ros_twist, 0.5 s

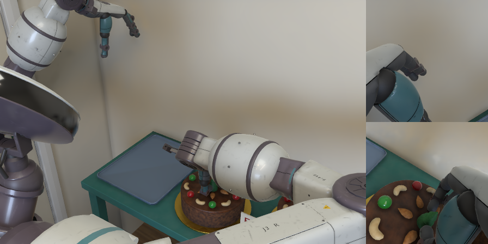R 692 -80 930, 4 0 -100, 99 -12 4, 16, tips 24 33 133, 26 83 136, 9 54 89. L 790 345 1289, 22 -1 -98, -97 12 -22, 119, tips 22 14 152, 30 -130 154, 6 -130 154. Camera -131 -520 1726, 71 48 -52, 55 -84 -2

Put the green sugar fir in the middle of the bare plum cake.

right_twist: {linear: {x: -0.068, y: 0.058, z: 0.132}, angular: {x: -0.01, y: -0.01, z: -0.08}}
right_gripper: {position: 0.033}
right_thumb: {thumb_x: -0.005, thumb_y: -0.026, thumb_z: 0.014}
right_index: {index_x: -0.004, index_y: 0.025, index_z: 0.011}
right_middle: {middle_x: 0.001, middle_y: 0.000, middle_z: 0.002}
left_twist: {linear: {x: 0.000, y: 0.000, z: 0.000}, angular: {x: 0.00, y: 0.00, z: 0.00}}
left_gripper: {position: 0.119}
left_thumb: {thumb_x: 0.000, thumb_y: 0.000, thumb_z: 0.000}
left_index: {index_x: 0.000, index_y: 0.000, index_z: 0.000}
left_middle: {middle_x: 0.000, middle_y: 0.000, middle_z: 0.000}
